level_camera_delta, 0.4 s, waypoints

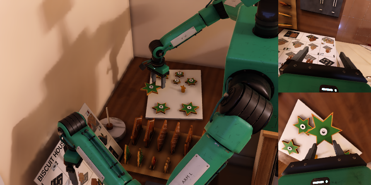R 28 1238 1561, 0 100 -1, -68 1 73, 55. L -260 1058 874, 0 100 0, -32 0 -95, 110. Base. Camera 1329, -4 64 77, 100 6 0

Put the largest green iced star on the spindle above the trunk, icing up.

R388435399500453501494 L500500500500500500500 B500500500
